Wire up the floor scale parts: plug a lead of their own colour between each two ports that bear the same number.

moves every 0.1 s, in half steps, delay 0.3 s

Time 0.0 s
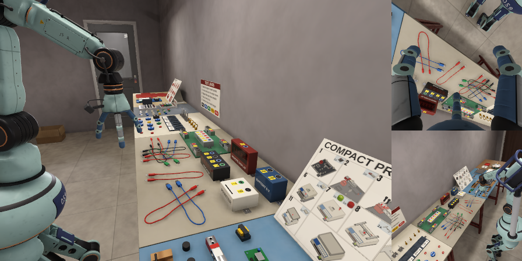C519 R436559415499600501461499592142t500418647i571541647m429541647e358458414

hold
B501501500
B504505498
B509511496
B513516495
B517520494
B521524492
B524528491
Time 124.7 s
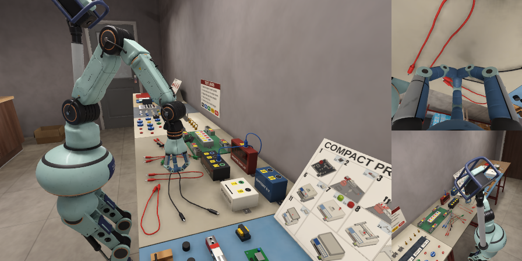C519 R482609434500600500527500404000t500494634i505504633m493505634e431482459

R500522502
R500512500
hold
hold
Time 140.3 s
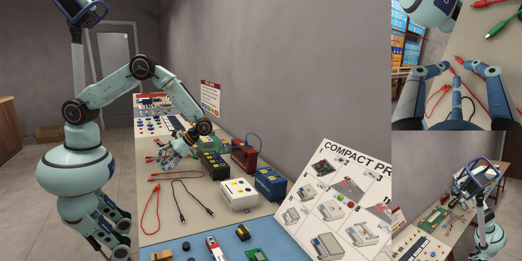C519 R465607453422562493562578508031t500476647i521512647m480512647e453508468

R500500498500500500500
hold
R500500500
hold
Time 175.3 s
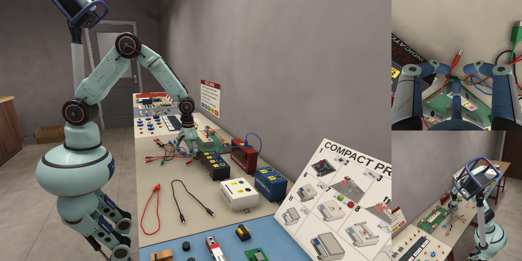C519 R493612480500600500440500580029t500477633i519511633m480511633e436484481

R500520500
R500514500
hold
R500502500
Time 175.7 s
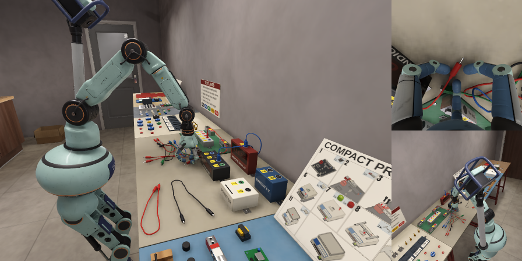C519 R493620480500600500436500577029t500477633i519511633m480511633e440489481

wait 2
Rt500505500i496497500m504497500
hold
Rt500505500i495497500m505497500
Rt500504500i495497500m505498500
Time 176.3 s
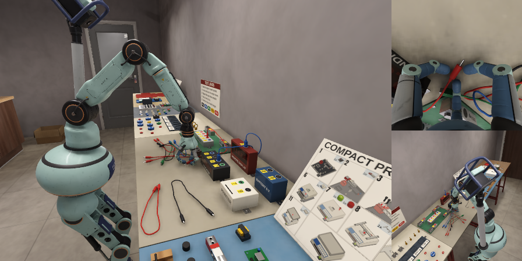C519 R493621480500600500436500577029t500478633i519511633m480511633e440489481

Rt500504500i495497500m505498500
Rt500498500i500500499m505498500
Rt500500499i498499498m501499499
Rt500503498i495497497m503498497
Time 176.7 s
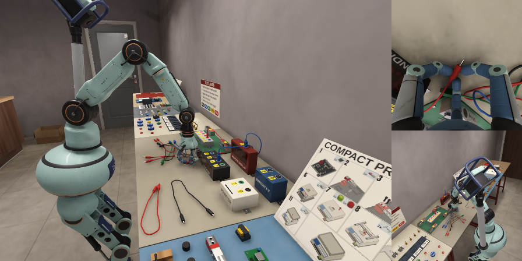C519 R493621480500600500436500577016t500484633i514508633m486508633e440489481

Rt500507496i492495495m505496495
Rt500506497i494496496
Ri496496497m504497497
Ri498496498
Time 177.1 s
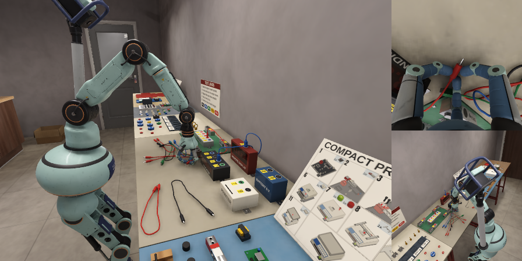C519 R493621480500600500436500577013t500484633i511507632m488507632e440489481

Rm503496498
hold
hold
R500492500
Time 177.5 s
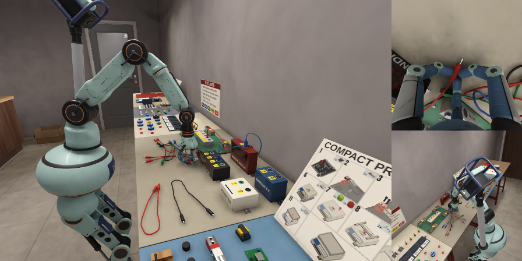C519 R493621480500600500436500577010t500484632i509507631m489507631e440489481

R500484500
R500482500
R500484500
R500490500
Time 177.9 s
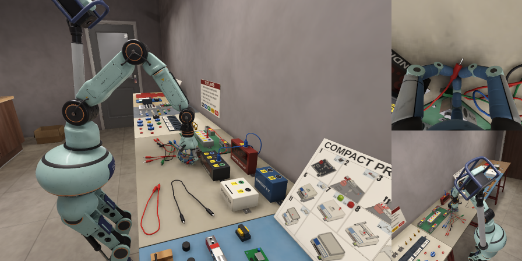C519 R493620480500600500436500577010t500484632i509507631m489507632e439488481

Rt500506497i499495498
hold
hold
hold
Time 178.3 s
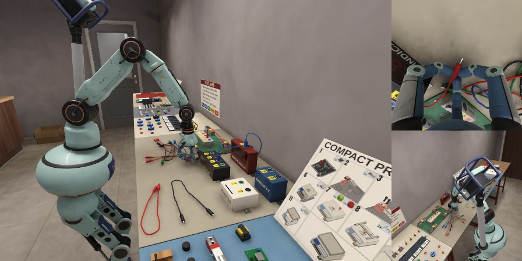C519 R493617480500600500436500577010t500484632i509507631m489507631e438487481

R487482483500490500500t500506496m502495498
R474468466500478500500
R469478462500470500500
R471498464500468502500
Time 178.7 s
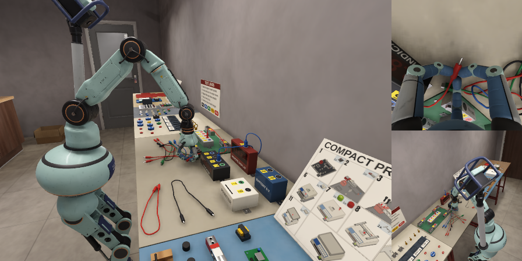C519 R492617479500600500435500576010t500484632i510506631m490507632e437485480

R473522462498470502500
R475538464498476500500
R484534479500486500500
R494522494m502494497
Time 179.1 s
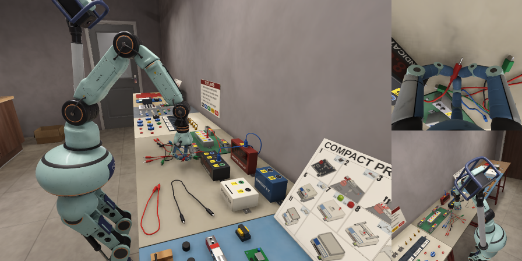C519 R485615470500600500419500558010t500484632i510506631m489507632e434482476

R500512500t500507496i498495498
Ri498494498
Rt500506496
hold
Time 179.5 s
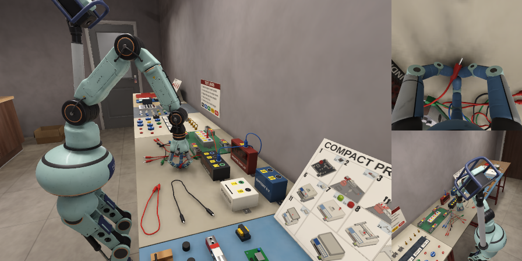C519 R483620467500600500415500553010t500484632i510506631m489506632e436485474

Rt500505497i499496498m502496498
Rt500502499i500499499m501499499
Rt500499500i501501500m499501500
Rt500497500i503502500m497502500
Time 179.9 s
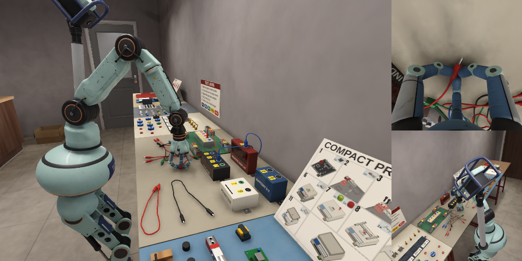C519 R483620467500600500415500553010t500484632i509506632m489506632e436485474

Rt500495500i505502500m495502500
Rt500492500i510505500m492504500
Rt500496500i508504501
Rt500499500m496502501
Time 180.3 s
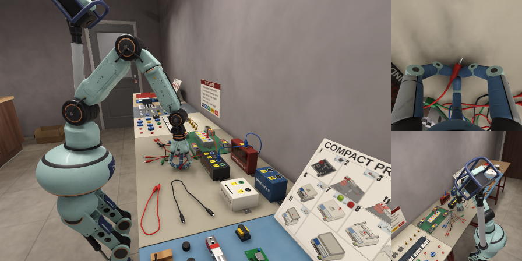C519 R483620467500600500415500553015t500482632i511508631m487508632e436485474

hold
hold
hold
hold
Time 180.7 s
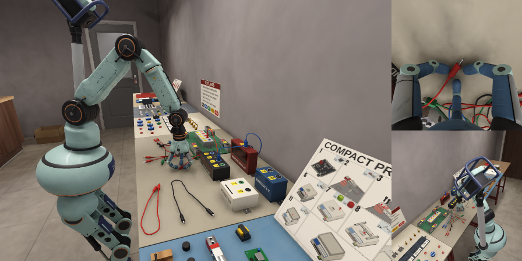C519 R483620467500600500415500553029t500477633i520512632m480511633e436485474

hold
R500498500
R500494500
R500486500
R500474500
R498456500
R500442500
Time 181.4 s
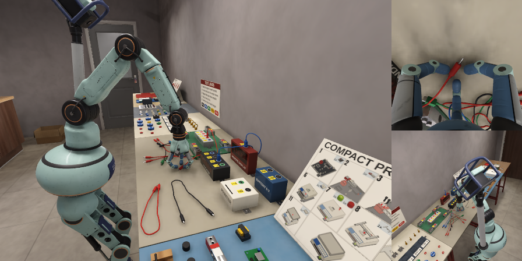C519 R483619467500600500415500553029t500477633i520512632m480511633e435484474

R500430500
R500430500
R500456500
R500486500
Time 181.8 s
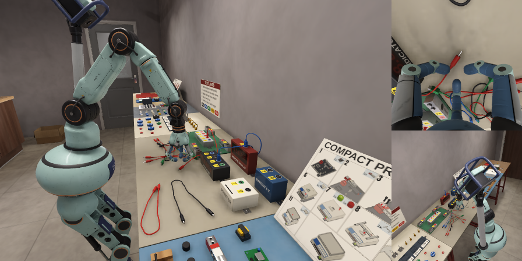C519 R483607467500600500415500553029t500477633i520512632m480511633e428477475

hold
hold
R500500500t500498502i502501502m498501502
Rt500486511i513507511m487508511
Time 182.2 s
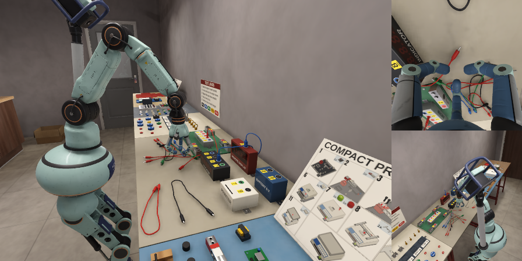C519 R483601467500600500415500553029t500477633i520512632m480511633e424475476

Rt500464516i531518516m468518516
Rt500451511i544525511m456525511
Rt500462503i538522503m462522502
Rt500475498
hold
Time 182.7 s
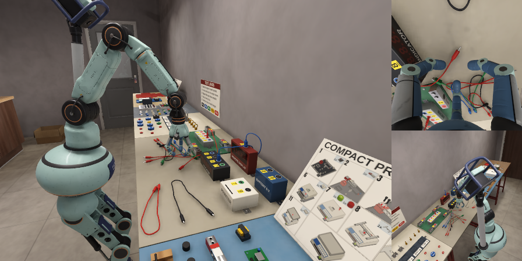C519 R483601467500600500415500553097t500443649i548528649m451528649e424475476

hold
hold
hold
R504496504498510502500t500513500i490494500m511494501
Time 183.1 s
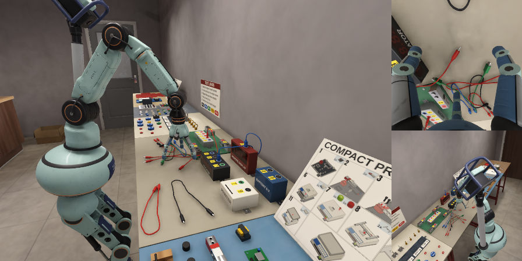C519 R483601467500600500415500553142t500418647i570541647m430541646e424475476

R507492509496522504500
R509494511493534508500t500510499i491495499m510494500
R509498511491544511500t500506499i492495499m508495499
R509502511487548511500t500506499i491495499m508495499
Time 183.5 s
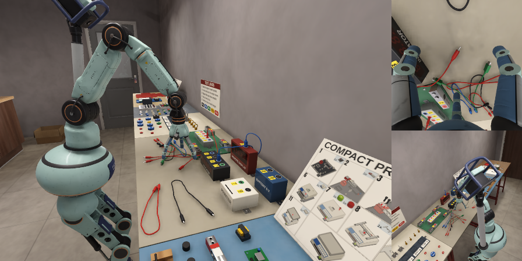C519 R484600468499600499418500558133t500425648i565538648m435537647e425475476

R509504509483548511500t500505500i490494500m509495500
R509504511481548509500t500506500i489494500m510494500
R509504511479548507500t500507500i489494500m510494500
R509504511477548506500t500508500i489494500m510494500
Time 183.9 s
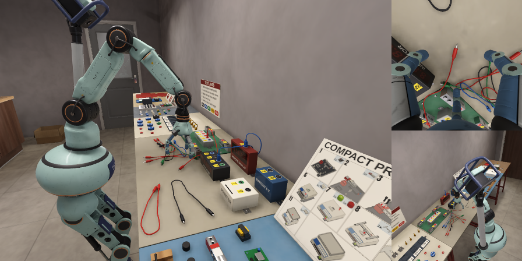C519 R485600470490599492441500581109t500435646i554531646m446531647e429478479

R509504509476546504500t500508500i490494500m510494500
R509506511474544500500t500509500i490494500m511494500
R507506511472544498500t500509500i490494500m511494500
R507506511470544498500t500510500i490494500m511494500
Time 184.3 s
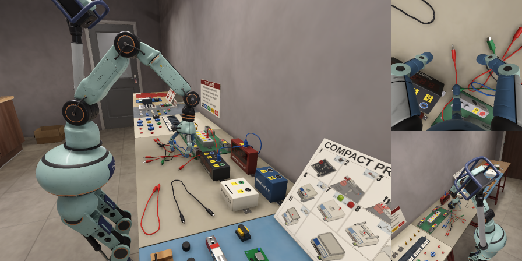C519 R487601472480596482474513596085t500444647i541524646m458524647e435484483

R507506511468542496500t500512500i490494500m511494500
R507508509466540494500t500512500i490494500m510495500
R507510511467540492500t500512500i496497500m505497500
R507510511467538488500t500512500i496498500m504498500
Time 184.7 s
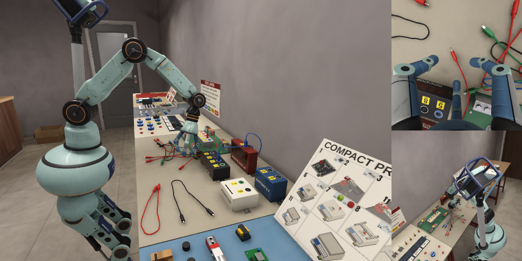C519 R488602474472591469506534594058t500456647i529517647m471517647e440489487

R507512509467534488500t500503500m502499500
R506516506473524492500t500509497i485492494m514492494
R504516504482514495500t500505500i499499500m500499500
R502510502492508497500t500510497i490494495m511494495
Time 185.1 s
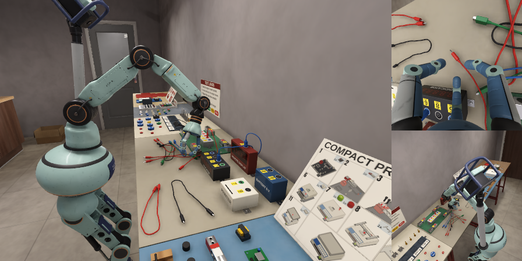C519 R490603475468583455535555576037t500471647i522513647m478513647e445497493

Rt500501501i506503502m494503502
Rt500499501
Ri507504503
hold
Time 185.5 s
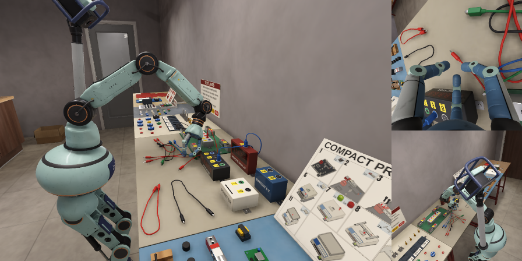C519 R491606476465579449544562565019t500479645i514508644m487508644e447501494

hold
R493514487500502500500t500504500i497498500m503498500
R486528475500506500500i496498500
R482534469500510500500t500504500i496498500m504498500
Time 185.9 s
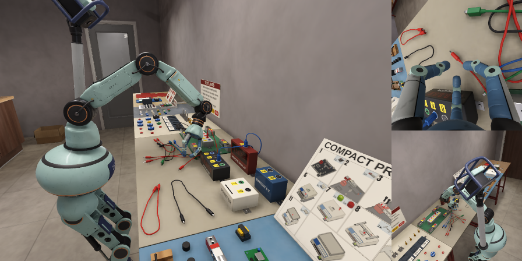C519 R491606476465579449544562565030t500477646i520512646m480511646e447501494

R484534471500510500500i498499499m502499499
R489532481t500508497i490494495m510494495
R497528492t500503499i496497498m504498498
R498520498t500509496i488493494m512493494
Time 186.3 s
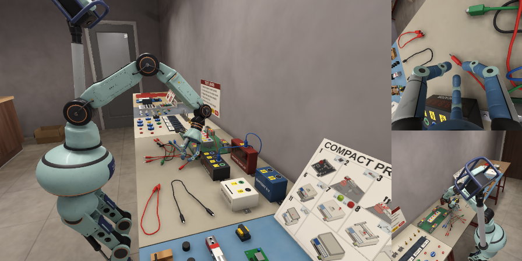C519 R488612471463579451548562563022t500481646i517510646m483509646e449503491

R500514500t500500501i501501501m499501501
Rt500507498i493496497m507496497
Rt500494503i507505505m493505505
Ri508506505m492505505
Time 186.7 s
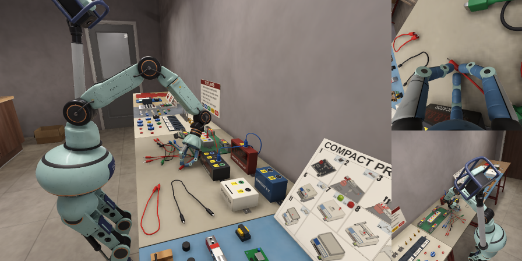C519 R486617469462578451548562562004t500488644i508504642m492504642e451506491

Ri510507505m490506505
Ri507504503m494504503
Rt500501500i492496498m508496498
Ri490495496m511496496
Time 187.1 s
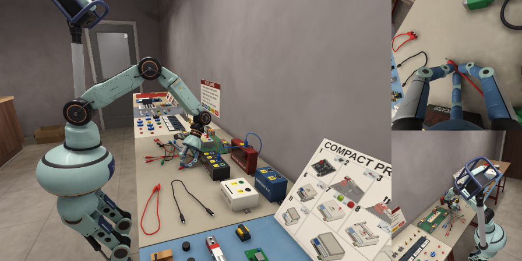C519 R487617469462578451548562562013t500484646i512507645m487507645e451506491

Rm510496496
hold
Ri494499497m506499497
Rt500501500
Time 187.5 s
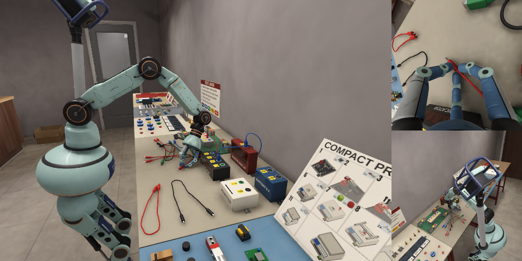C519 R487618469462579451548562562008t500484646i509504645m491504645e451506491

Rt500502501
hold
Rt500503500
hold
hold
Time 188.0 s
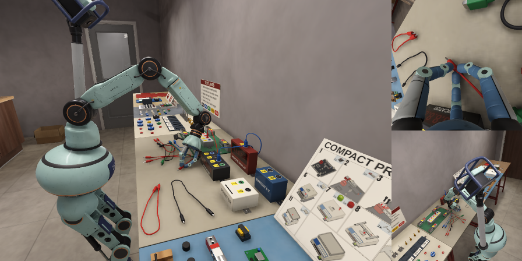C519 R487618469462578451548562562007t500485647i509504644m491504645e451506491

R502490504
R502476506
R505452510t500498499
R507438515t500497498
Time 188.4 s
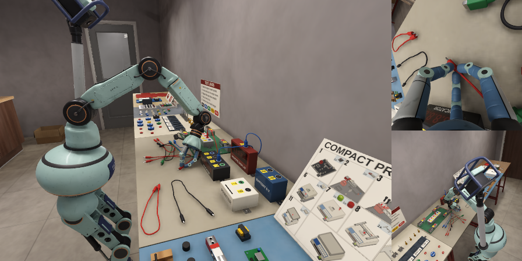C519 R487617469462578451548562562007t500485647i509504644m491504645e451505491

R505456510t500496498
Rt500499500
R500498500t500501501
hold
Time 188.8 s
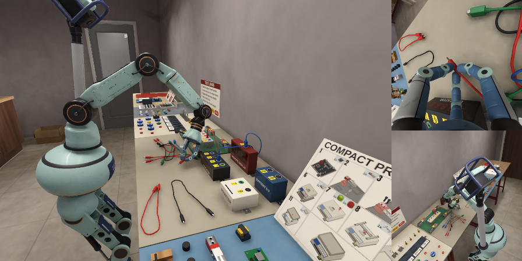C519 R488607472462579451548562562008t500484646i509504644m491504645e447500492

R500496500500500498500
R500478502500500496500
R504454506501500492500
R513436515497504482500
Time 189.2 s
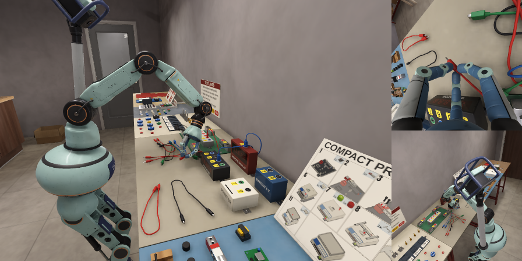C519 R488606472462579451548562562008t500484646i509504644m491504645e447499492

R520430522492510471500
R526438528490512469500
R530450532490514467500
R532460534490514467500
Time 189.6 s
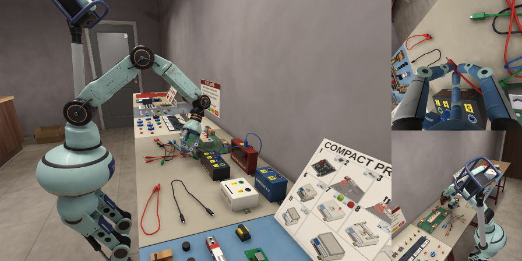C519 R490595474470582451556557560008t500484646i509504644m491504645e440490492

R532468534492514469500
R534474535494516469500
R534478535494516468500
R531480536494516468500
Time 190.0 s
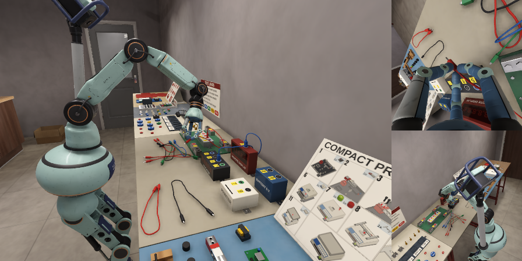C519 R497585481485584447575545549008t500484646i509504644m491504645e435486496

R531482536496516468500
R533484537498518468500
R531486536500518470500
R531488536500518470500
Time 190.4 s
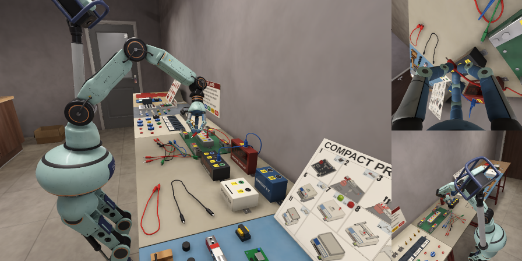C519 R504580489498583444589527537008t500484646i509504644m491504645e433485499

R531488536500518468500
R529490536502516468500
R529490536504516468500
R531490536504518468500
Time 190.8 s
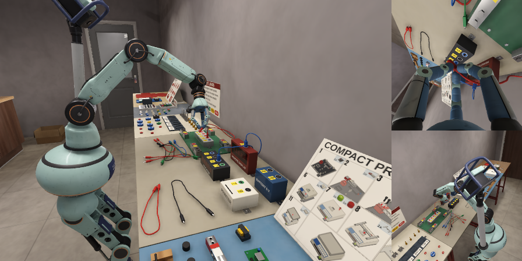C519 R512577497510582443597505524008t500484646i509504644m491504645e434487503

R531490536504518468500
R529492536506516468500
R529490536508516469500
R527492536510518471500
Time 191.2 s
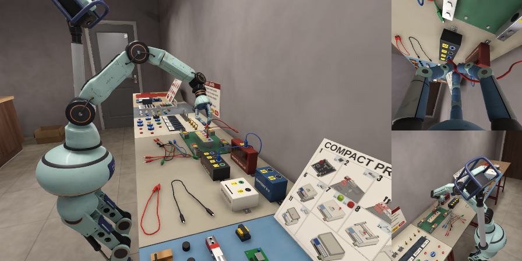C519 R519574505522579443598480510008t500484646i509504644m491504645e434489507

R527492540510518469500
R529492540510516469500
R529492540512514471500
R529496540514514471500
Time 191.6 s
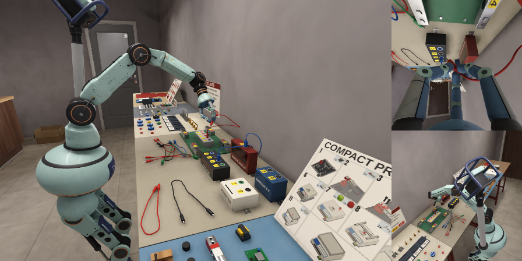C519 R525572513532577444591458494008t500484646i509504644m491504645e435492510

R529500542514516471500
R529504544514516471500
R529514546514516471500
R529530546516516471500
